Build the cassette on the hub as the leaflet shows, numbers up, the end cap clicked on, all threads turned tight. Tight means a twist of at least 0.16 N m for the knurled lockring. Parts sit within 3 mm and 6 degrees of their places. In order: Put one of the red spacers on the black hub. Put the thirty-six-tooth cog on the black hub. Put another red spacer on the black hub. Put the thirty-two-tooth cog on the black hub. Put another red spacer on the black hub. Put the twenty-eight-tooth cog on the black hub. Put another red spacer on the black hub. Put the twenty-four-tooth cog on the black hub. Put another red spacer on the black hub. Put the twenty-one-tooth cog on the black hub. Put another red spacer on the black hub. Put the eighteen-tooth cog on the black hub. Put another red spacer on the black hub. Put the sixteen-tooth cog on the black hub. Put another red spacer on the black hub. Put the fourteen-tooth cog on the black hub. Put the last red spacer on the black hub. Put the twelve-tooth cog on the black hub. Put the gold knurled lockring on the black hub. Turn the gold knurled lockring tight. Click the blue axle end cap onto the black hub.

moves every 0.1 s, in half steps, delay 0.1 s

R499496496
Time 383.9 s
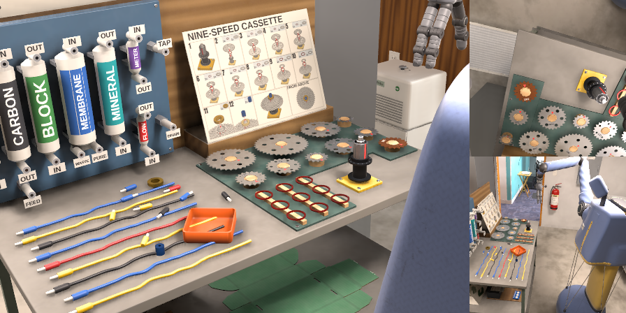C524 R615595599500600500430500429152t500408677i515590678m485590678e692487521

hold
hold
R501498498
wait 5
R499496496t500501500i500499500m500499500
R492498493t500509500i500491500m500491500
R480500489t500512500i500488500m500488500
R465504486t500511500i500489500m500489500
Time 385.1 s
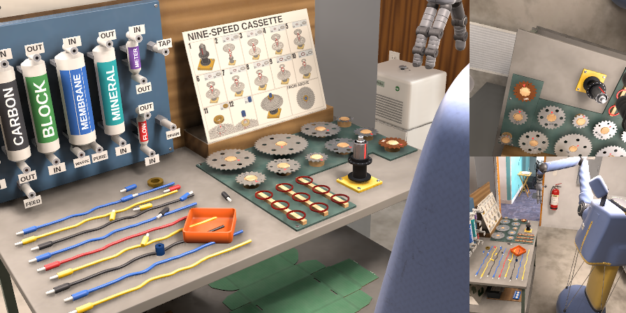C524 R614595599500600500430500429149t500413677i515585679m485585679e692487521

R457506484500498500500t500509499i500490499m500490499
R469504486t500507500i500489500m500489500
Rt500506500i500489500m500489500
Rt500506500i500489500m500489500
Rt500507500i500489500m500489500
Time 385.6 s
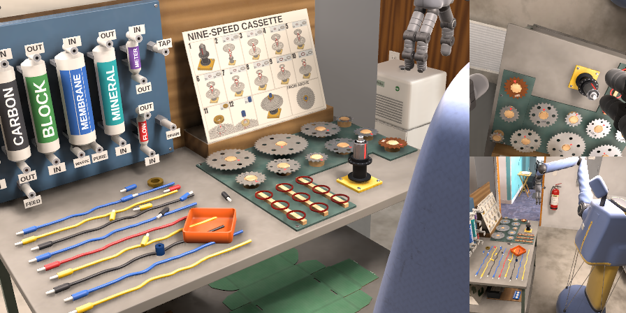C524 R607596597500600500430501428118t500427677i515568678m485568678e689487524

Rt500507500i500489500m500489500
Rt500508500i500489500m500489500
R499496497t500508500i500489500m500489500
R497494495t500509499i500488497m500488497
Rt500509500i500488492m500488492
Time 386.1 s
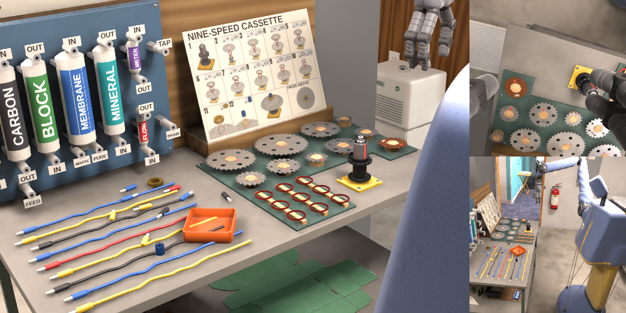C524 R607596597500600500430500428091t500438677i515551678m485551678e689487524

Rt500509500i500488487m500488487
Rt500509500i500488485m500488485
Rt500511494i500490489m500490489
Rt500512489i500497494m500497494
Rt500512485i500498498m500498498
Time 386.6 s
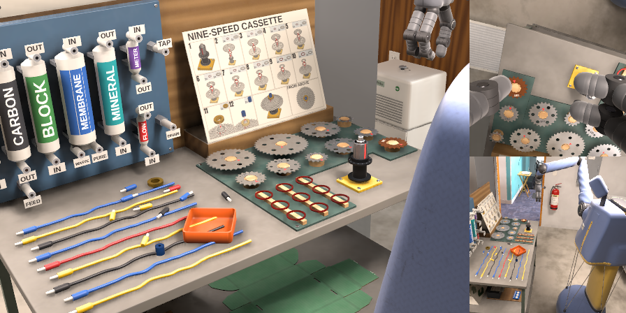C524 R607596596500600500430500428057t500453674i515532661m485532661e689487524

R501496496t500512487
R501496496499500502500t500508497i500496499m500496499
Rt500495506i500499500m500499500
R503498499499502502500t500497502
R503498499501502503500t500501495
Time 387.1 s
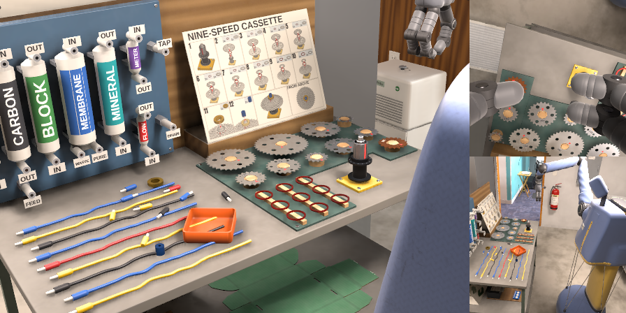C524 R607596596499600500430499428045t500463665i515530660m485530660e690488524

R503498497t500506493
R505496497501502504500t500504496i500497499m500497499
R505496497t500499499i500501500m500501500
R505498497501502504500t500501499i500501500m500501500
R503498499501500504500
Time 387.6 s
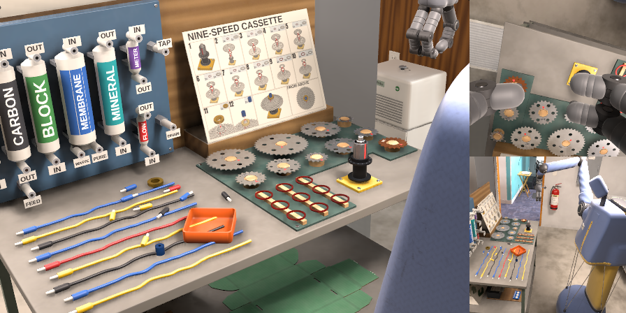C524 R608596597496600500429497430041t500466659i515530660m485530660e693490523

R503498499500500506500
R505498497500502506500t500501500
R505500497500502506500
R505498497500502506500
R504500499500502506500
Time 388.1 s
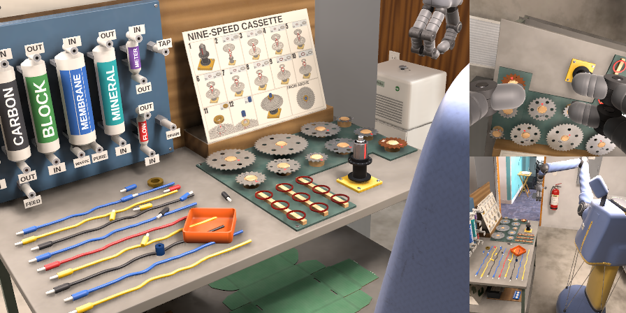C524 R609597597491600500429493430041t500468658i515531660m485531660e698494522

R504500499500502506500
R503500499499502508500
R503500499499502508500
R505500497501502509500
R503500497501502509500
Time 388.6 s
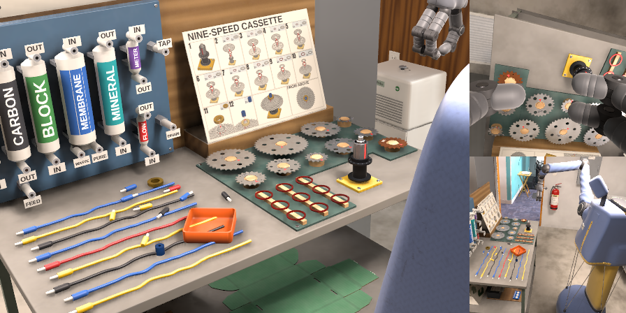C524 R610598598484599500428488432041t500468658i515531660m485531660e704500521

R501500498501502511500
R498502499499502510500
R498504499499502510500
R498504499499502510500e528540503
R498502499501502511500
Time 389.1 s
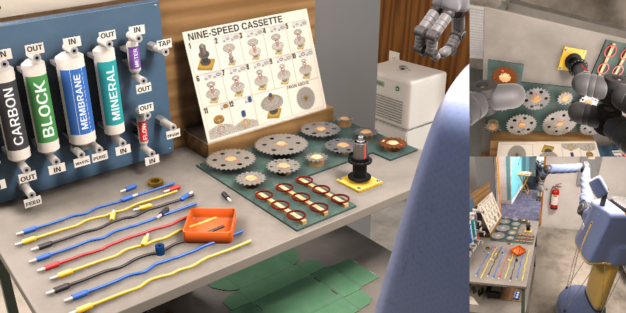C524 R610599598475597500428481433041t500468658i515531660m485531660e711507520

R496502499501502511500
R494502498500500513500e528546505
R492504497498500512500
R490504499498500512500e525550508
R488504498500500513500e525554508
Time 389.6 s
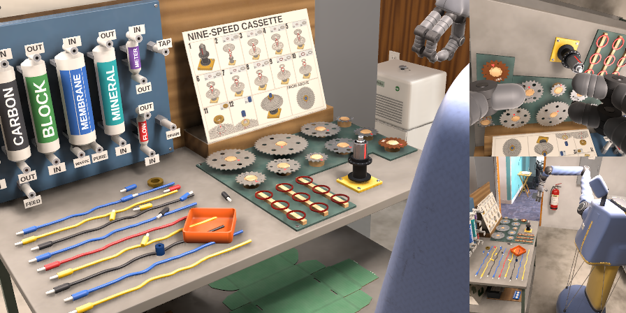C524 R609601599465594499430473434041t500468658i515531660m485531660e718518521

R488504498500500513500e523550506
R486504498498500512500e521548507
R484506497498500512500e518550510
R484508497498500512500e517554512
R484508497499500510500e515550511
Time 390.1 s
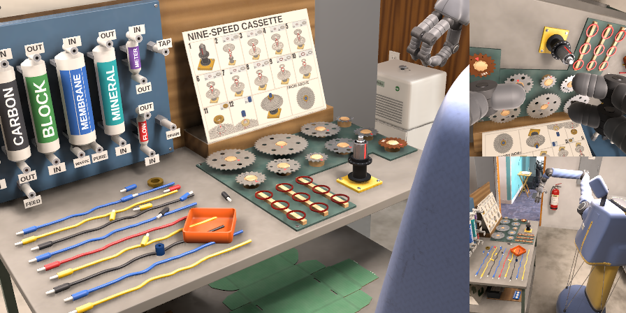C524 R605603599454589498433464434041t500468658i515531660m485531660e724531523

R481512494497500509500e513548513
R479512493497498509500e510550516
R477514492497498509500e510552516
R477516492495498509500e506552519
R476518490495498509500e504552518
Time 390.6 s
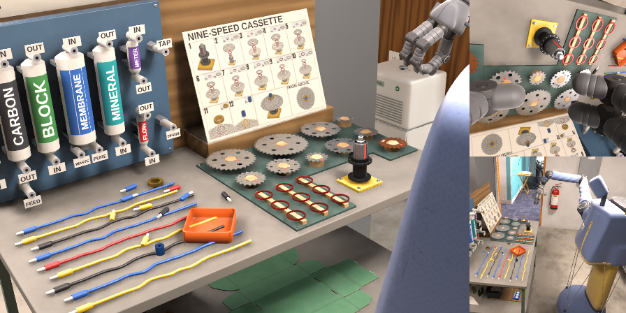C524 R600607598446584495438457435041t500468658i515531660m485531660e727544526

R474518489495498509500e502552520
R473518487496496507500e499548521
R471516486496496507500e494548523
R466516487496496507500e492546525
R465514486496496507500e490542524
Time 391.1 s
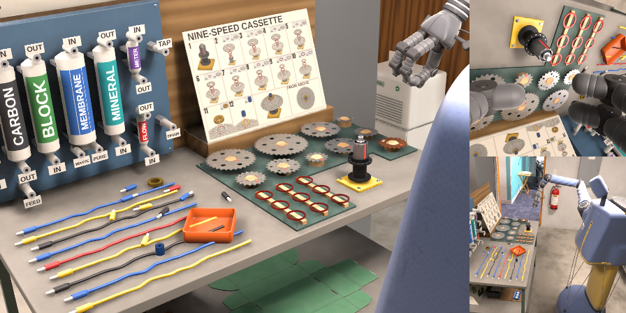C524 R592612596441580490443449436041t500468658i515531660m485531660e727557532

R463514484494494504500e486538529
R461514483494494504500e484540530
R459512484496494505500e484538529
R459510482496494505500e480534527
R458506482497492503500e481530532
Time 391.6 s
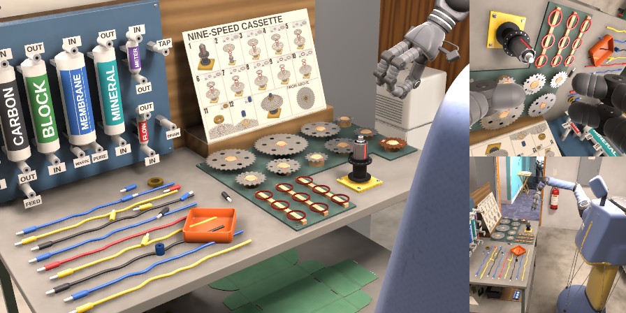C524 R582616592438576483449444435041t500468658i515531660m485531660e723568540

R456506481497492503500e477530532
R454504481499492504500e473530531
R454502481499492504500e475526530
R454500479499492504500e474522529
R454500479497492501500e470518532
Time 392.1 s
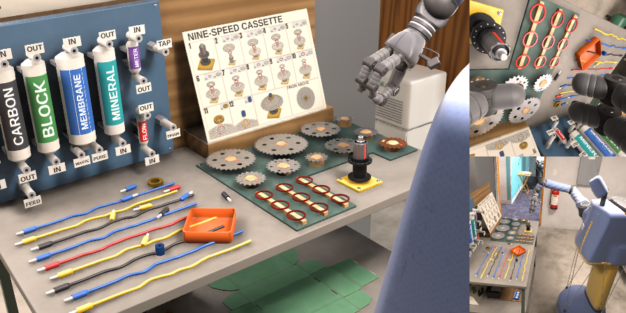C524 R570618588437574477455441433041t500468658i515531660m485531660e716576549

R452496478499490502500e468514534
R453498476500490500500e466512533
R457492477500492500500
R455492477500492500500
R457492477502492501500
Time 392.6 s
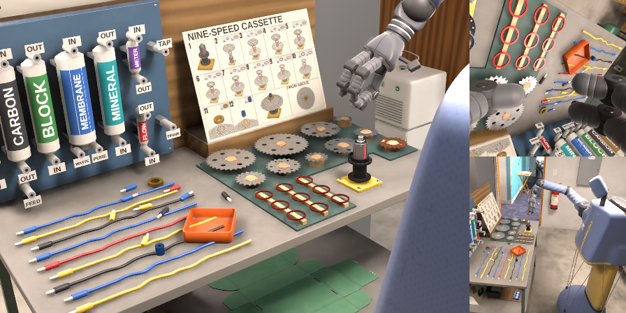C524 R558618583439574471461440430041t500468658i515531660m485531660e707580559

R459492476503490499500
R461492477501490496500e466494527
R461494477501492496500e467486525
R460492474501492496500e464482526
R457494471503492492500e453482533
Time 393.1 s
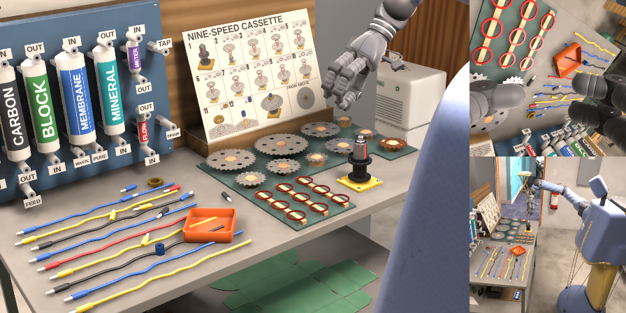C524 R549617578442575468465442427041t500468658i515531660m485531660e699580566

R459494472503492491500e455478534
R468498477503494492500e463478522
R477498482503496492500e467482518
R480498483501496490500e468478521
R482502484502498488500e467474518
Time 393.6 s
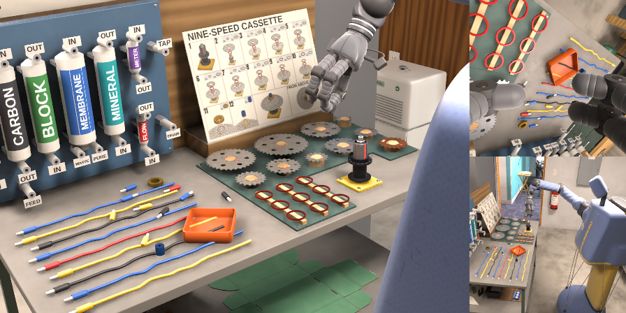C524 R540617573450580466465446424041t500468658i515531660m485531660e687574573

R482500484504498489500e467474517
R484500484504498489500e470474515
R490500486504498489500e471470511
R491498489504500489500e472468510
R493498489504500487500e472464510
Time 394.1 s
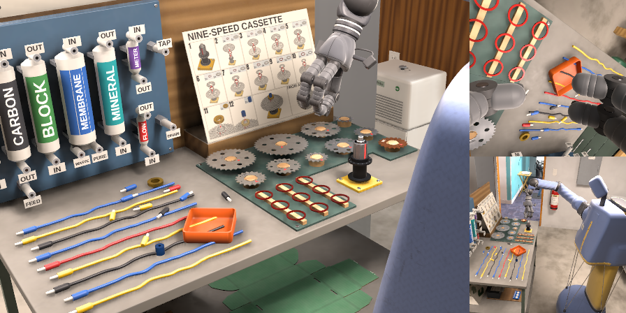C524 R537618569459585467461451422041t500468658i515531660m485531660e678566578

R494498492506500487500e472464508
R496496492506500487500e475466506
R498496493506502487500e477466505
R499494496506502487500e478462503
R503494499506502487500e479462501
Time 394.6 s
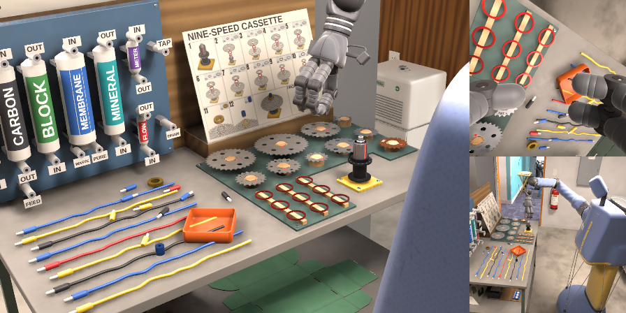C524 R536618568468591472455459420041t500468658i515531660m485531660e671556580

R504494499506502489500e482464498
R504492499508502490500
R506490502508502490500e484464497
R506492502508504488500e485458495
R508490503508504490500e485462493
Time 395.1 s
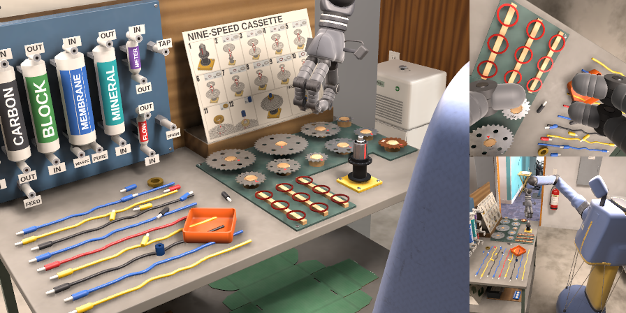C524 R537617569477595477450468419041t500468658i515531660m485531660e665546580

R509490503508504490500e487468494
R509488503508504490500e487468494
R509488503508504490500e487468494
R511488506508504490500e490468492
R513488506507504492500e492470491
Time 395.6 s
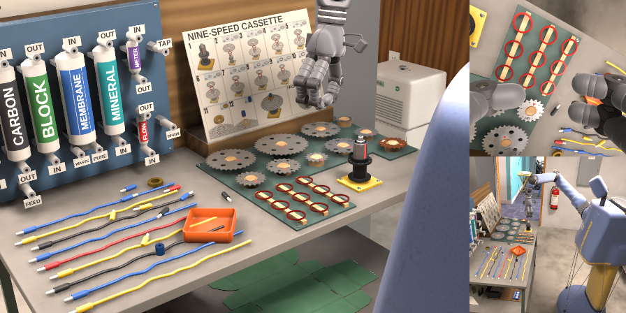C524 R540615571484598484445478420041t500468658i515531660m485531660e662536578

R511488504507504492500e492472491
R511488504507504492500e492472491
R511488506507504492500e492474491
R511488506506504494500e495476490
R513488504506504494500e497478491
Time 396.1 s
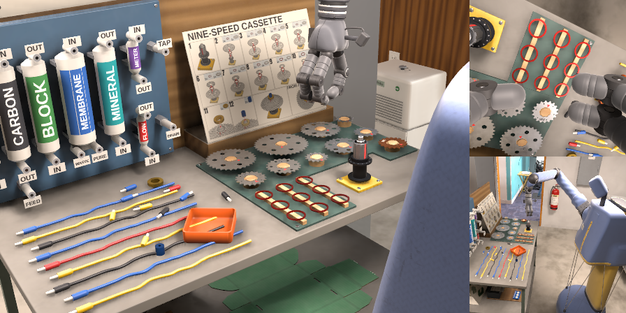C524 R543613574491599490440487421041t500468658i515531660m485531660e659528575

R513488504506504494500e497478491
R511488504506504494500e496480492
R509488503506504494500e496482492
R509488505504504495500e498484493
R509488505504504495500e501484492
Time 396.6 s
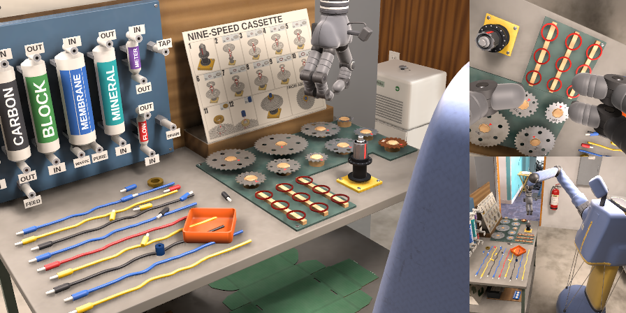C524 R546611576496600496437494423041t500468658i515531660m485531660e658521573

R509490503e500488494
R508490501505502497500e502492494
R508490501505502497500e499492496
R506492500503502497500e499492496
R504494501503502497500e499494497
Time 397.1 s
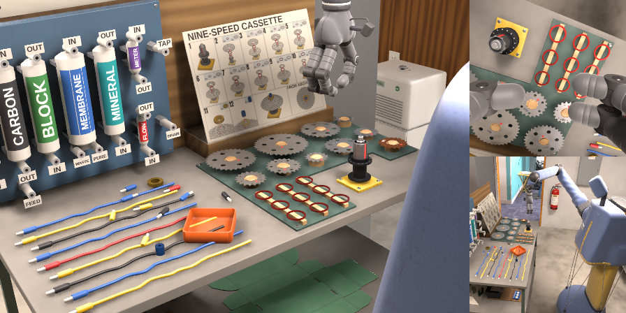C524 R549609577498600499435498424041t500468658i515531660m485531660e658517570

R504494499e501498498
R504494499e503500499
R504494499501502498500
hold
hold
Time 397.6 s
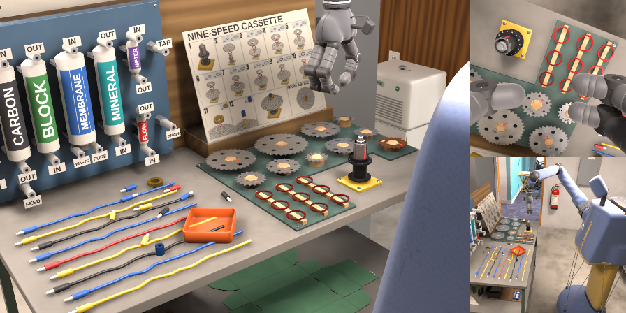C524 R550608578500600500434500425041t500468658i515531660m485531660e657515569

hold
hold
hold
R501496496
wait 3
R497494497
R493496496502500501500
R487520496
R482550496
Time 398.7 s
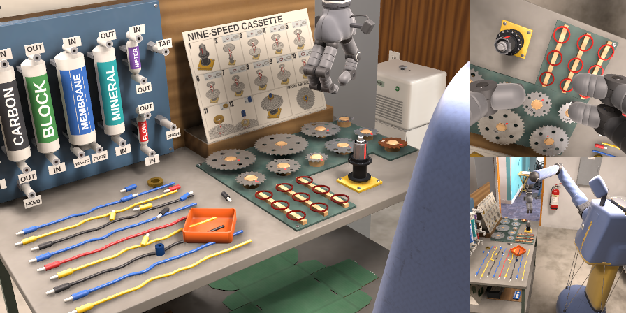C524 R549608578500600500434500425041t500468658i515531660m485531660e657514569

R479574499e480528523
R479586499e480530523
R482592496e481538525
R487594496e482544528
R491594495e485544527
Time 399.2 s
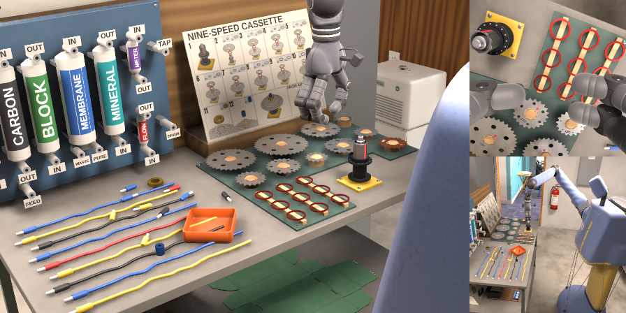C524 R544627578501600500434501425041t500468658i515531660m485531660e650520575

R493596496e485546527
R493588496e486546525
R495578496e491556527
R497564497e500562525
R499552497e504554520
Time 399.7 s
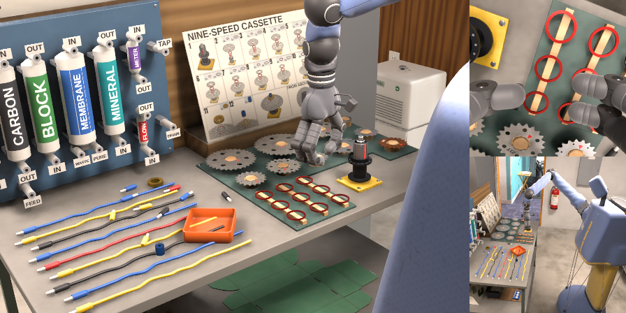C524 R542652578501600500434501425041t500468658i515531660m485531660e644531582

R501536498
R501522496
R501510496
hold
hold
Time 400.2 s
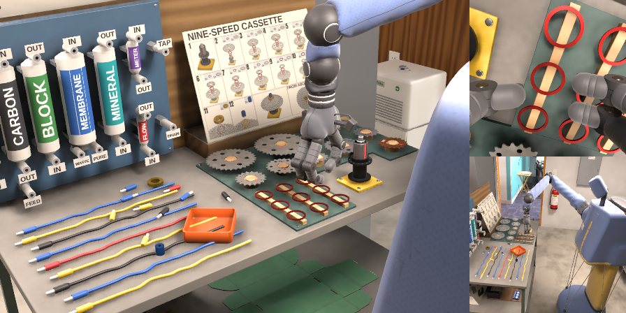C524 R542661578500600500434500425041t500468658i515531660m485531660e643538584

R499496497
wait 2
R501508498
R501520498500498500500
R501532498e503534511
R501536498e506548515
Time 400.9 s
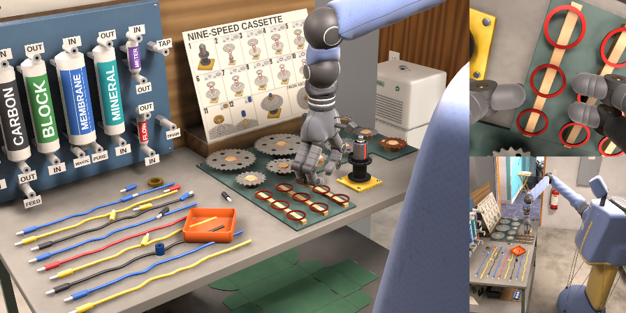C524 R542664578500600500434500425041t500468658i515531660m485531660e642539585

R501530498e504542512
R501518498e500524506
R499506496e501510503
Re506504500
hold
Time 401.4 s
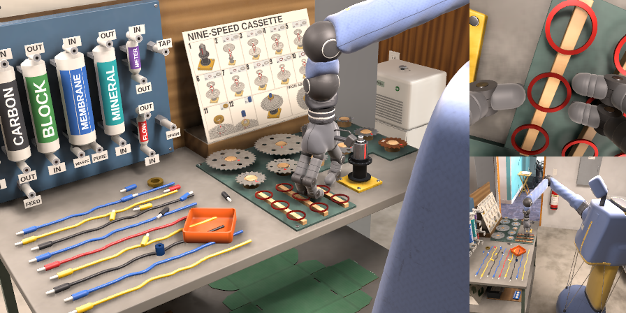C524 R542671578500600500434500425041t500468658i515531660m485531660e642546587

hold
Rt500503500i500497500m500497500
R501498498t500511500i500489500m500489500
Rt500502500i500499500m500499500
Rt500500501i500499500m500499500
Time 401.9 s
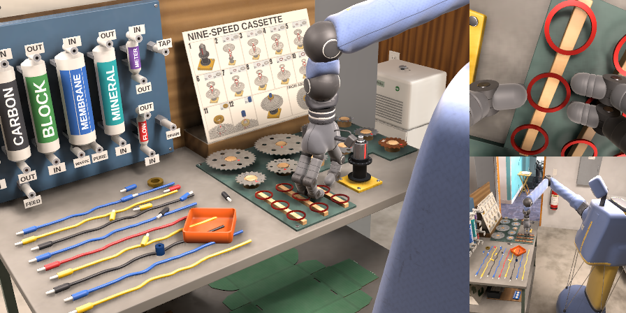C524 R542671578500600500434500425035t500471658i515528660m485528660e642546587

Rt500499499i500499499m500499499
Rt500501499i500497499m500497499
hold
Rt500502499i500497499
Rm500498500
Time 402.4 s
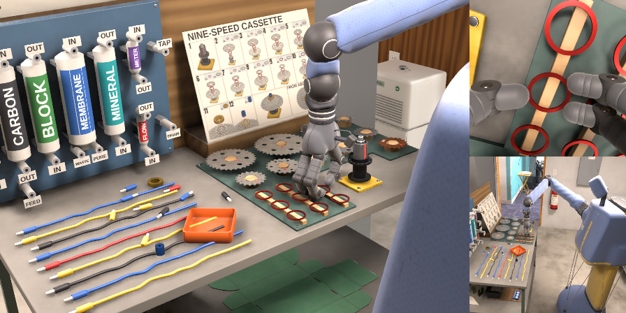C524 R542671578500600500434500425033t500471658i515526660m485526660e642546587

Ri500498500
Rt500502500m500498500
Ri500498500
hold
Rt500503500m500497500
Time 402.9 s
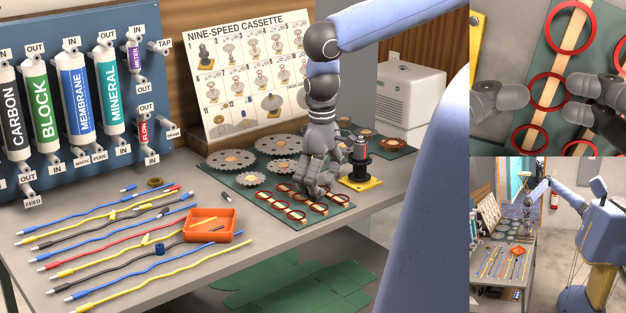C524 R542670578500600500434500425031t500472658i515526660m485526660e642546587

R501490498m500497499
R501476498
R501458498i500497499
R503442499
R511426504e530478487
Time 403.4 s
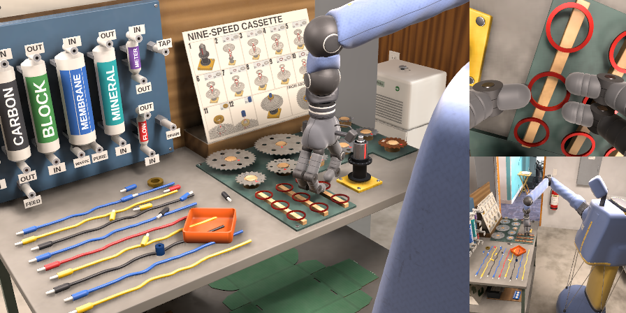C524 R542666579500600500434500425030t500472659i515525660m485525660e644545586

R522414509e540474482
R535410520e557482479
R551414530e569492476
R564430536e573506478
R570450538e568514478
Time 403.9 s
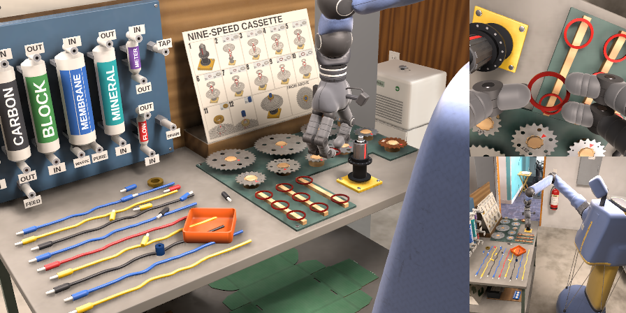C524 R550645583499600500434500425030t500472659i515525660m485525660e657540581

R566474536e560510478
R557490531e549502478
R543502523e534504486
R526510511e518512496
R512512502e506510500
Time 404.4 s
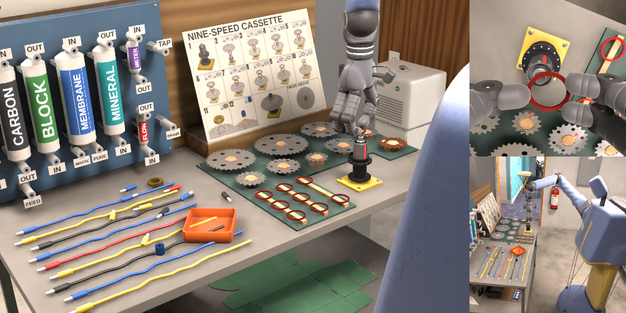C524 R566639592499600500434499425030t500472659i515525660m485525660e672542575

hold
R499498497
hold
hold
hold
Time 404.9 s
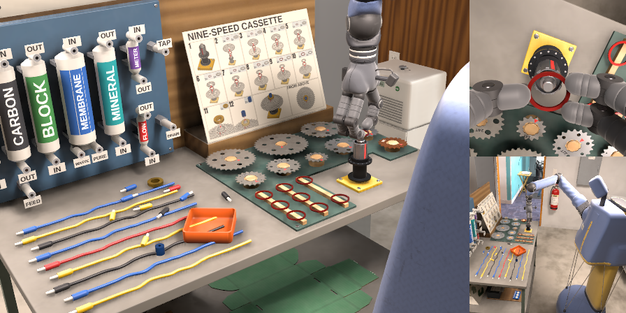C524 R567641593500600500434500425030t500472659i515525660m485525660e672542575

R501498496
R501500496
R501504496
R501508496
R501510496
R501510498
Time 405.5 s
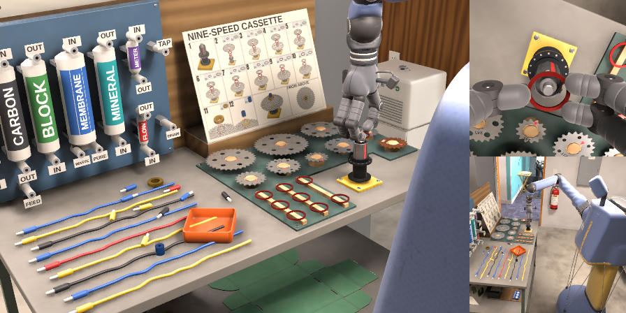C524 R568643592500600500434500425030t500472659i515525660m485525660e672543575

R499508497
R499508496
R499508496
R501508498
R501506498
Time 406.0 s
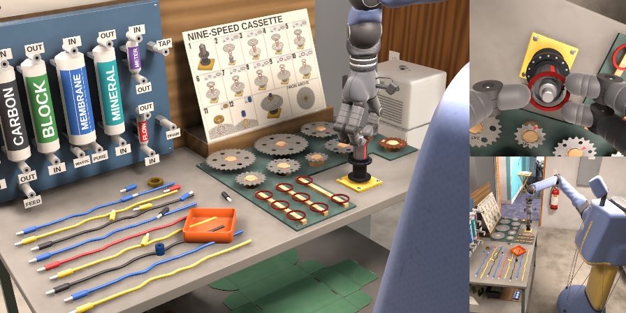C524 R568646592500600500434500425030t500472659i515525660m485525660e672544576

R501504498
R499504496
R499506496
R501508498
R501508498
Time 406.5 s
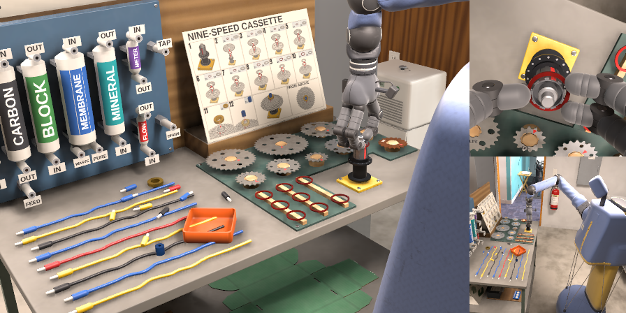C524 R568648592500600500434500425030t500472659i515525660m485525660e672545576

R501508498
R499506496
R499506496e504502499
R499506497
R501506498
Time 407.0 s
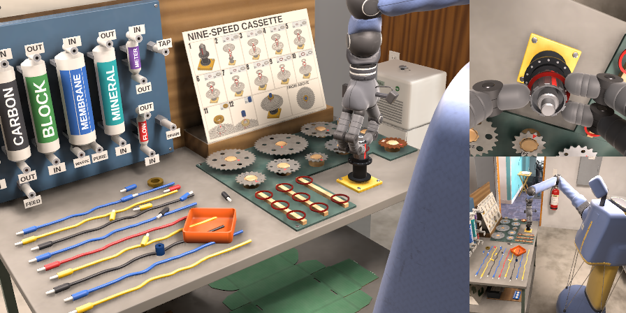C524 R568651592500600500434500425030t500472659i515525660m485525660e672546577

R501508498
R501508498
R499506497
R499506496
R499508496t500504498m500498500
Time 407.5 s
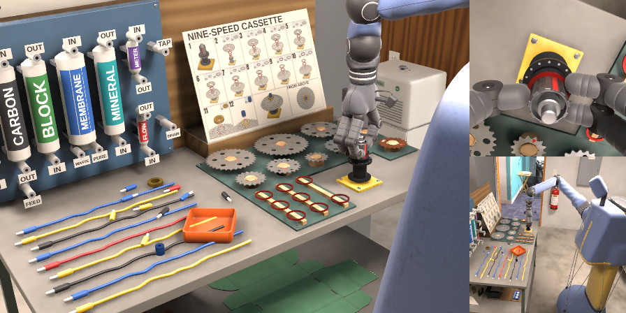C524 R568654592500600500434500425030t500472659i515525660m485525660e672547577

R501508498
R501506498
hold
hold
hold
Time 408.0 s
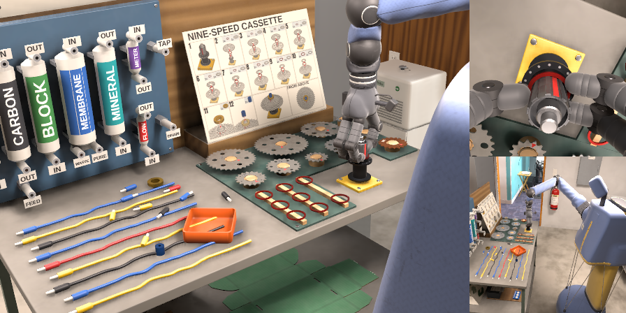C524 R568656592500600500434500425030t500473659i515525660m485525660e671548577

Rt500502499i500498499
Rt500501500i500499500m500499500
Rt500499500i500501500m500501500
Rt500497500i500503500m500503500
Rt500496500i500504500m500505500
Rt500494500i500506500m500506500
Rt500496500m500506500
Rt500498500m500503500
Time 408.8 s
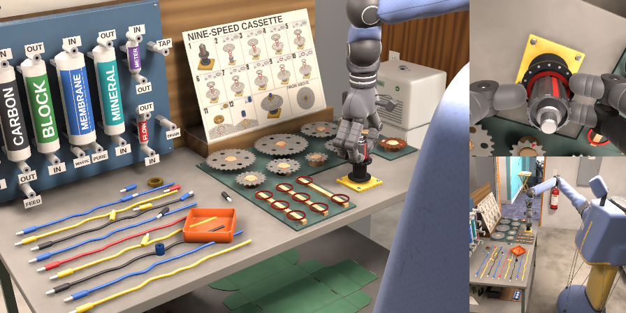C524 R568656592500600500434500425039t500468659i515530660m485529660e671548577

hold
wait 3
R499478497t500496501i500505503m500505503
R498458499t500493509i500513516m500513516
R495438503t500479518i500519517m500519517e503478492
R488426511500498500500t500476515i500524513m500524513e494468494
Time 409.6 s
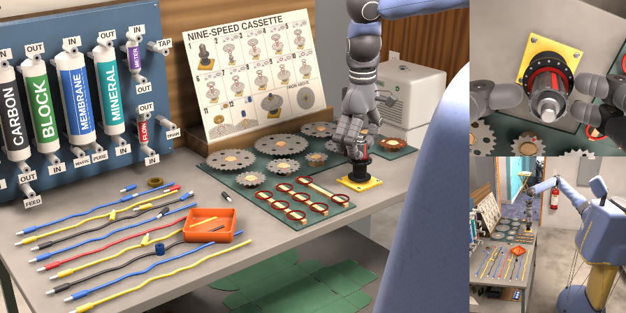C524 R567652593500600500434500425050t500464661i515537665m485537665e672547577

R472420529498494499500t500473509i500525505m500525505e473458499
R457426547498492499500t500474502i500523501m500523501e452452505
R443450565501492498500t500475500i500526500m500526500e433454512
R433476575503492499500t500479499i500517500m500517500e418462517
R430500578502492501500t500488500i500513500m500513500e415476520
